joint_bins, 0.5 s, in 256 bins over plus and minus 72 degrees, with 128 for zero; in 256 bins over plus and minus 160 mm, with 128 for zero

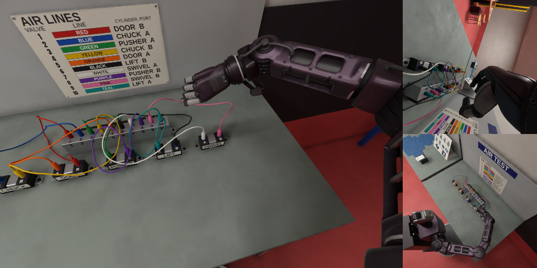R joints 95 37 -96 90 -28 48 40, 520 31 227, 50 69 -53, -82 58 -1, 15, tips 14 20 91, 14 59 91, 5 37 63, -8 34 56, -17 33 50. Torso joints 677. Base. Head 0 50. Camera 128 -3 534, 64 0 -77, 0 -100 0

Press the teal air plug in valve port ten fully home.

129 131 128 131 128 129 128 49 128 128 128 128 128 128 128 128 128 128 128 128 128 128 128 128 128 128 128 128 128
